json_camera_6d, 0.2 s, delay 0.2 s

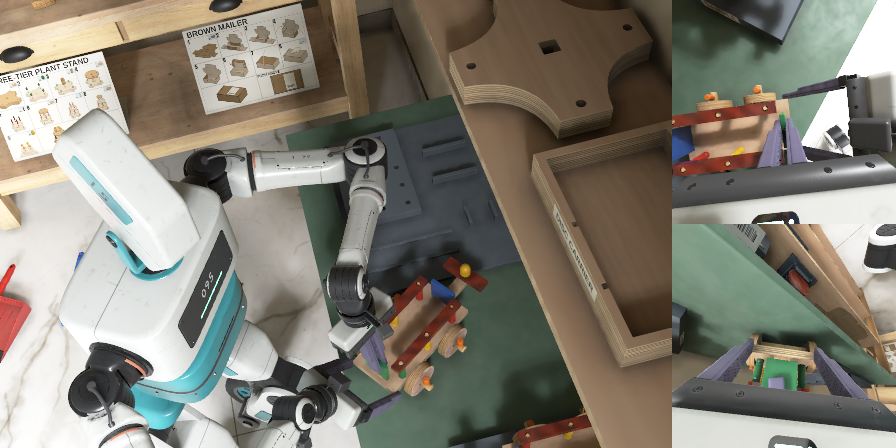R 72 315 1647, 57 -7 82, -73 -50 46, 110. L 82 273 1608, 24 66 71, -67 64 -36, 8. Base. Camera 1587, -12 -57 -81
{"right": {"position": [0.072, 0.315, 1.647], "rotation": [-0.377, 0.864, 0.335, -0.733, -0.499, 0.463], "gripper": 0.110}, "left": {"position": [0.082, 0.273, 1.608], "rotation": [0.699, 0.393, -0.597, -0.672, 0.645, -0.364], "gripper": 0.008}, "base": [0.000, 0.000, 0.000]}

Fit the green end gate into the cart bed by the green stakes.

{"right": {"position": [0.071, 0.315, 1.646], "rotation": [-0.376, 0.864, 0.336, -0.732, -0.499, 0.463], "gripper": 0.100}, "left": {"position": [0.084, 0.278, 1.614], "rotation": [0.699, 0.392, -0.598, -0.672, 0.647, -0.361], "gripper": 0.000}, "base": [0.000, 0.000, 0.000]}
